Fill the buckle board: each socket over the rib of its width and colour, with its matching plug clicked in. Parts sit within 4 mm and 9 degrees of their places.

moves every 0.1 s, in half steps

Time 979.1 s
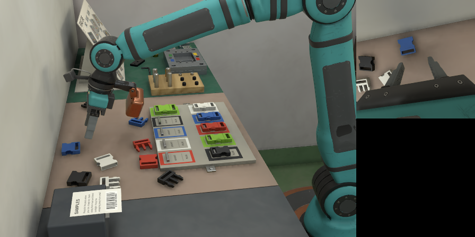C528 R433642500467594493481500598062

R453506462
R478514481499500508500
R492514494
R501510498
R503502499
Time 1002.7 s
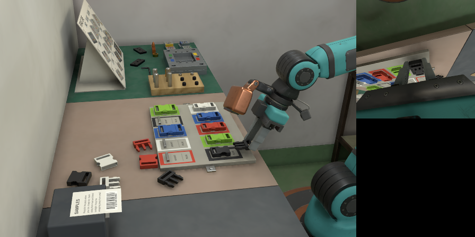C528 R547644487455589494514500401033

R499508502500498500500
R497514503
R495516502
R491516500
R489512500
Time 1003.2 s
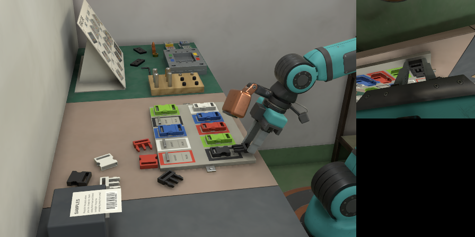C528 R546647487455589493515500401033

R486508498
R481504498
R475500498
R471500496
R469500495
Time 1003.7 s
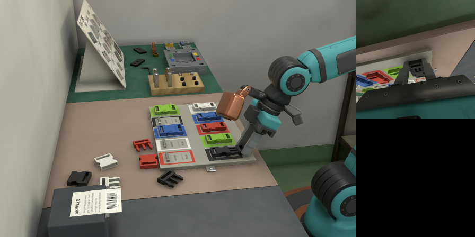C528 R541648486455589493515500401033

R468500494
R469500497
R471500496
R481500498
hold
